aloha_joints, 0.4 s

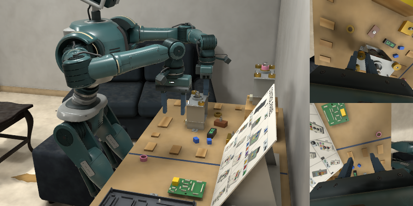R joints 102 64 -93 107 -83 96 -46, 433 -311 190, 0 0 -100, -100 2 0, 51. L joints 89 18 -86 84 -91 94 -108, 491 40 140, 0 0 -100, 10 -100 0, 24. Torso joints 379. Base. Camera 686 -1379 649, -27 89 -37, 96 28 -3
[1.552, 0.312, -1.501, 1.467, -1.596, 1.635, -1.890, 0.22, 1.776, 1.119, -1.620, 1.861, -1.445, 1.673, -0.808, 0.46, 0.379, 0.000, 0.000, 0.000]

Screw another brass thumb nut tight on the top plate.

[1.555, 0.303, -1.507, 1.454, -1.591, 1.641, -2.497, 0.00, 1.776, 1.119, -1.620, 1.860, -1.445, 1.673, -0.808, 0.46, 0.379, 0.000, 0.000, 0.000]
